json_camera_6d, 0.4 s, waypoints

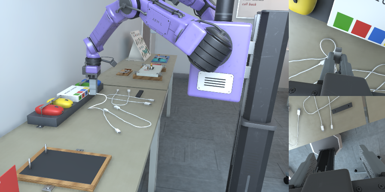R 59 -316 1214, -5 95 30, 31 -27 91, 94. L -229 -20 1136, -6 95 30, 0 -30 95, 15. Base. Camera 413, 4 -95 -30
{"right": {"position": [0.059, -0.316, 1.214], "rotation": [-0.949, -0.137, 0.285, 0.312, -0.274, 0.910], "gripper": 0.094}, "left": {"position": [-0.229, -0.020, 1.136], "rotation": [-0.998, -0.055, -0.021, -0.003, -0.298, 0.955], "gripper": 0.015}, "base": [0.000, 0.000, 0.000]}

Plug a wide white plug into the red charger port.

{"right": {"position": [0.060, -0.316, 1.213], "rotation": [-0.949, -0.136, 0.285, 0.312, -0.273, 0.910], "gripper": 0.094}, "left": {"position": [-0.241, -0.008, 1.165], "rotation": [-0.984, -0.115, 0.137, 0.166, -0.295, 0.941], "gripper": 0.000}, "base": [0.000, 0.000, 0.000]}
